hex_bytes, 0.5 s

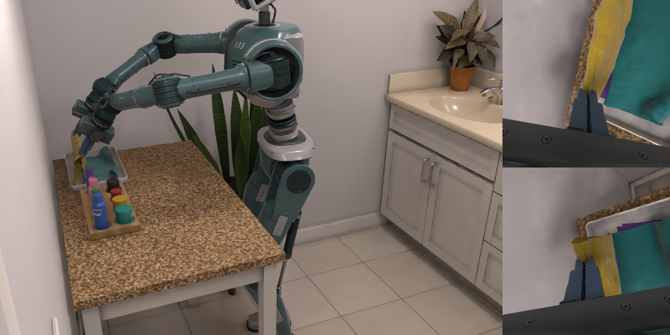R -645 663 1826, -57 82 4, 78 54 32, 2. L -574 666 1653, -58 82 3, 78 54 33, 2. Base. Camera 785, 0 40 91, 100 1 0

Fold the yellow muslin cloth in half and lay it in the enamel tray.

7ED9C6840800800800FFF7EF9B6842800800800FFF800800800
